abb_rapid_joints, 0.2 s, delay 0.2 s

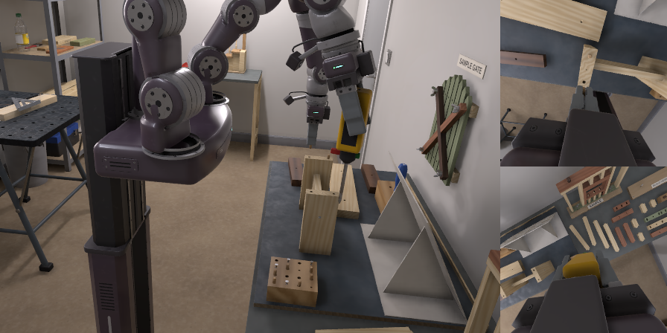R joints 15 -13 22 108 -1 41 2, 416 -286 1352, 37 -11 -92, -29 -96 0, 46. L joints 19 33 11 118 1 19 -21, 385 299 1101, 0 0 -100, -1 -100 0, 6. Torso joints 921. Base. Camera 280 -1007 1572, -6 91 -41, 99 9 6
T_ROB_R: MoveAbsJ [15.1,-12.8,21.9,107.8,-0.7,40.5,2.0], vmax, fine, tool0;
T_ROB_R: g_MoveTo 46.0;
T_ROB_L: MoveAbsJ [19.0,32.6,10.7,117.6,0.9,18.9,-20.7], vmax, fine, tool0;
T_ROB_L: g_MoveTo 6.0;
Set_torso [921.0];
Set_base [0.0,0.0,0.0];

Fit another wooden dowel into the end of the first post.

T_ROB_R: MoveAbsJ [15.1,-12.9,21.8,107.8,-0.7,40.7,1.9], vmax, fine, tool0;
T_ROB_R: g_MoveTo 36.3;
T_ROB_L: MoveAbsJ [18.9,36.7,12.9,115.8,1.2,14.3,-20.8], vmax, fine, tool0;
T_ROB_L: g_MoveTo 0.0;
